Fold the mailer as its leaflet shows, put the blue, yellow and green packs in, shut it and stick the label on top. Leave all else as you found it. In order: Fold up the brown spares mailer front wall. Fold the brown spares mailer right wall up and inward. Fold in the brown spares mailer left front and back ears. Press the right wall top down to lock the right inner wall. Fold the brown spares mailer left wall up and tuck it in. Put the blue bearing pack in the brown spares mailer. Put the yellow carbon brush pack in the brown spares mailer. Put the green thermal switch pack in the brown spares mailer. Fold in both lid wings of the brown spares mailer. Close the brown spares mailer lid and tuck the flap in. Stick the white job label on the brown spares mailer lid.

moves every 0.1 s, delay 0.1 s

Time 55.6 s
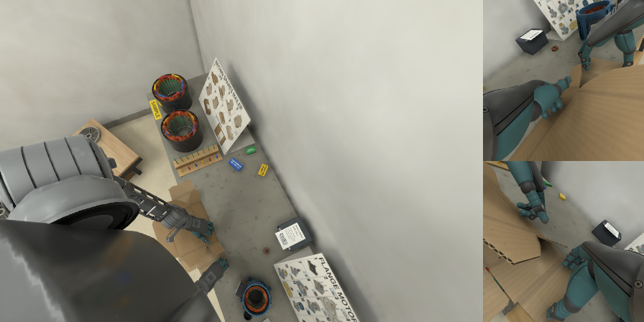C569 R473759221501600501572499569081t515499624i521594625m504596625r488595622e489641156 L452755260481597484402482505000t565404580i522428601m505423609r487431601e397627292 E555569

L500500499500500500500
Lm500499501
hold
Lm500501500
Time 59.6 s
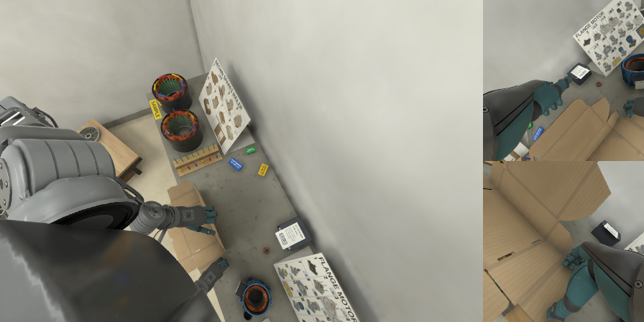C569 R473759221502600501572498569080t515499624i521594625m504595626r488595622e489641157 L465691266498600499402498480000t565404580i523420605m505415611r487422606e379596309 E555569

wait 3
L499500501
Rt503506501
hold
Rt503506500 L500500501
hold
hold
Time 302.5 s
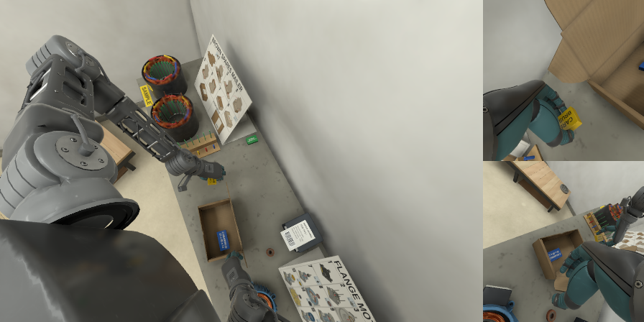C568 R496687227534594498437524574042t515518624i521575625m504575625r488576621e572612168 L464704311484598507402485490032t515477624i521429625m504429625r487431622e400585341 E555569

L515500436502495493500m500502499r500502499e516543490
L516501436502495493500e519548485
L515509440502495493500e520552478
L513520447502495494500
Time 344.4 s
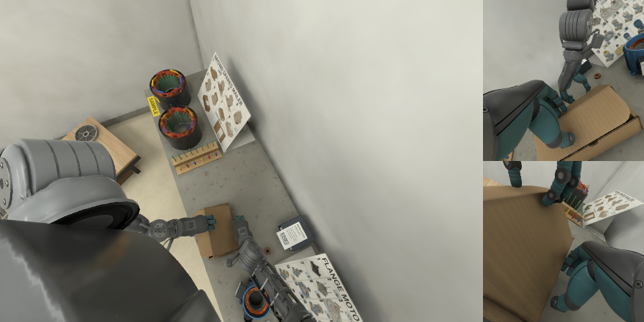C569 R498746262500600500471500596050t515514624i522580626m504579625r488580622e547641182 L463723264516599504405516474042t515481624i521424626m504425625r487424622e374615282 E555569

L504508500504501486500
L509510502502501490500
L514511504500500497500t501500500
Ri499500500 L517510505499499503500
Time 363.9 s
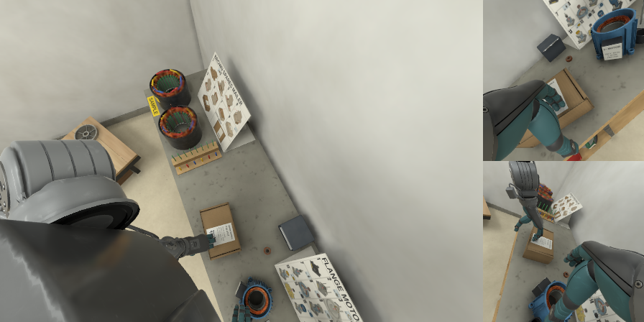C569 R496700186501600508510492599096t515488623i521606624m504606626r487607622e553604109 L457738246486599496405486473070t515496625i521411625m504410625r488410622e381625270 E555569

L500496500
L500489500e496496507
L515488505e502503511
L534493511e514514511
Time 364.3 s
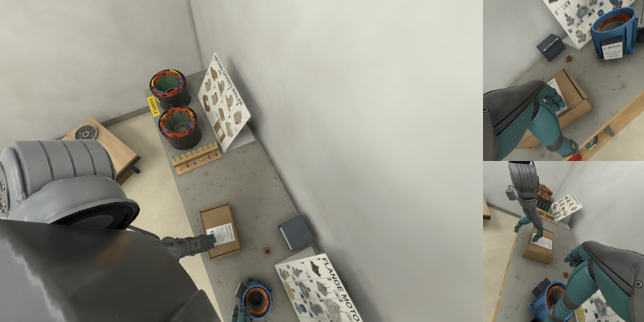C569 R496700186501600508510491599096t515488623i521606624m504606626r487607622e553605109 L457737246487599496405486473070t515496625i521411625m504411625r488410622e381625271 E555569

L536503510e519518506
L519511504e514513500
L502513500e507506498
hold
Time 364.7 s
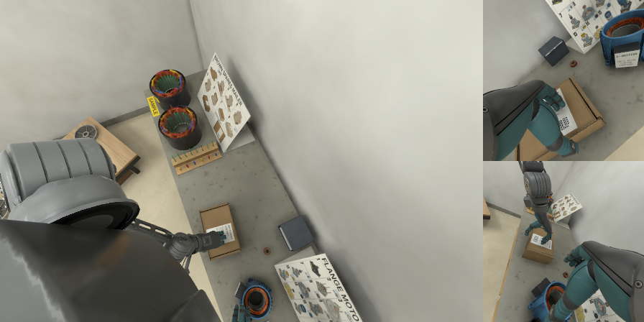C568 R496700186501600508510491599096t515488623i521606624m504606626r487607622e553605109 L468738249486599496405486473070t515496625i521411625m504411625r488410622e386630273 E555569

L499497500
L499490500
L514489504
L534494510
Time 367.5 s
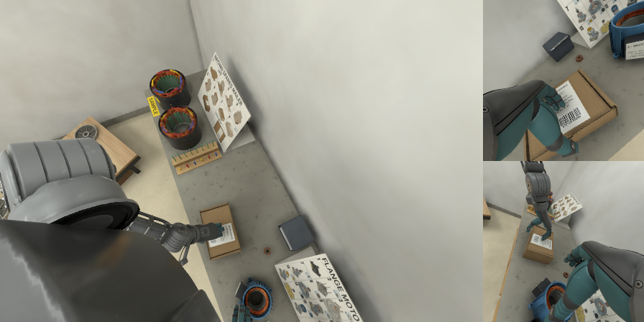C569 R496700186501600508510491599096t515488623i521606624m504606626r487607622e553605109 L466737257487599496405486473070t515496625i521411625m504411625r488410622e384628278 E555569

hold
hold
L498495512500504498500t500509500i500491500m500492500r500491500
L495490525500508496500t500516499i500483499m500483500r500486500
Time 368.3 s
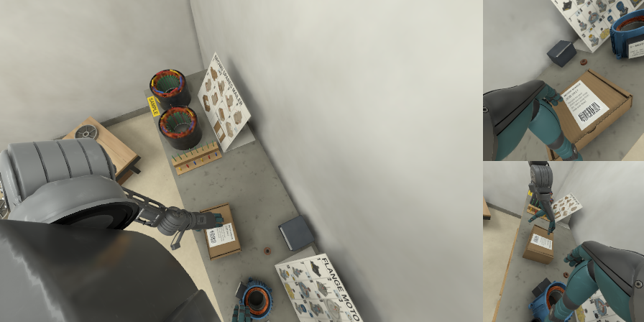C568 R496700186501600509510491599096t515488623i521606624m504606626r487607622e553604109 L464730269493600498401492487096t515512623i521394624m504394625r488396622e381620294 E555569

L492485539500513494500
L493485539500513494500
L493485539500513495500
L492486538500512495500
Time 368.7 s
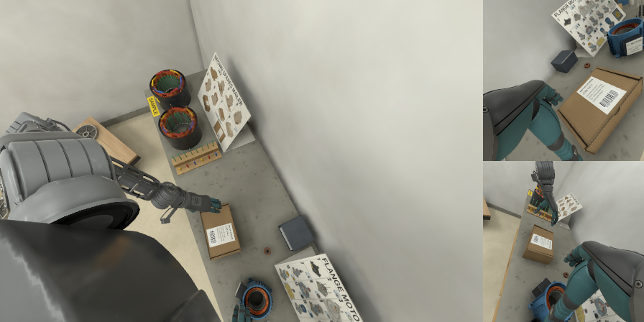C568 R496700186501600509510491599096t515488623i521606624m504606626r487607622e553604109 L461724285501600498400501506096t515513623i521394624m504394625r488393622e380609309 E555569

L493487536501511495500
L493489530500510495500
L497493519500507497500
hold
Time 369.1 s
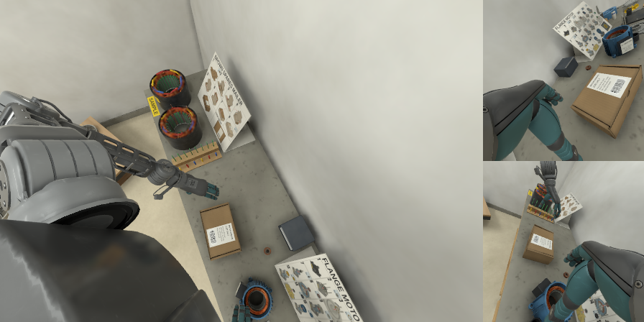C568 R496700186501600509510491599096t515488623i521606624m504606626r487607622e553604109 L459718299508600498403508523096t515513623i521394624m504394625r488393622e379601315 E555569

L500500500
hold
hold
hold
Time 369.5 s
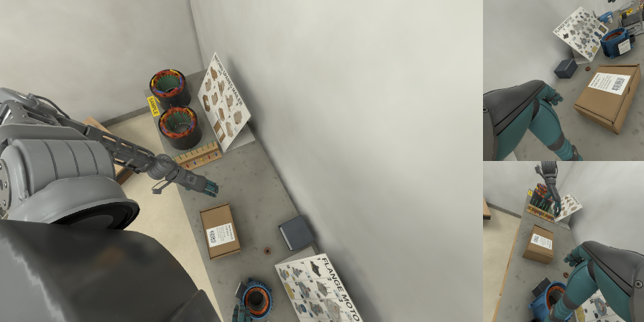C569 R496700186501600508510491599096t515488623i521606624m504606626r487607622e553604109 L458718301508600497404509525096t515513623i521394624m504394625r488393622e379600316 E555569

hold
hold
hold
hold
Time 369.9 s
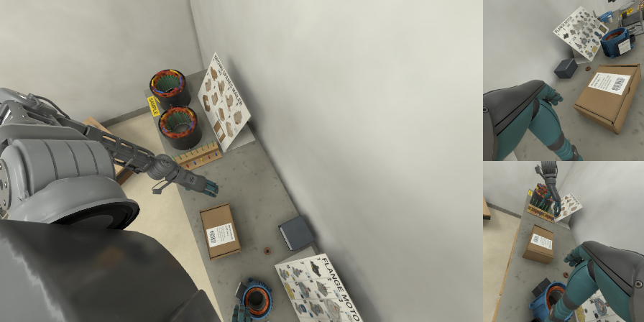C568 R496700186501600508510491599096t515488623i521606624m504606626r487607622e553604109 L459718301508600498404509525096t515513623i521394624m504394625r488393622e379600316 E555569

hold
hold
hold
hold
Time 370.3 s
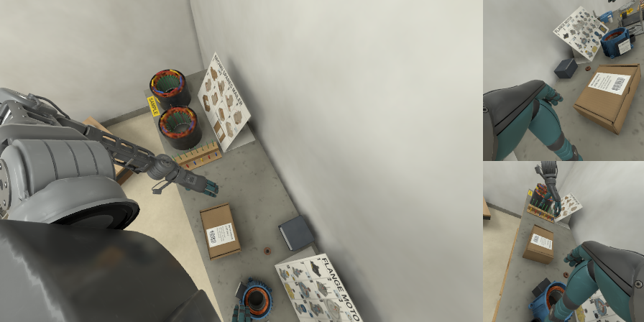C568 R496700186501600508510491599096t515488623i521606624m504606626r487607622e553604109 L459718301508600498404509525096t515513623i521394624m504394625r488393622e379600316 E555569

done
